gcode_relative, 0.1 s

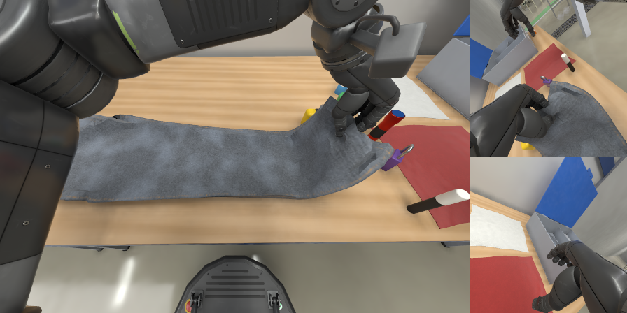R 399 -528 202, 24 -20 -95, 73 -61 31, 78, tips 15 0 124, 21 93 126, 4 93 125, -13 93 122, -27 92 108. L 437 -201 129, 0 0 -100, 0 100 0, 0, tips 18 -48 121, 20 -63 127, 3 -57 126, -13 -52 121, -27 -53 109. Base. Head 0 38. Camera 229 -3 349, 56 0 -83, 0 -100 0

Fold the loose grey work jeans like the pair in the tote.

T2 G91 G1 X0.0 Y6.1 Z4.4 A-0.4 B-0.4 C-0.1 S0.0
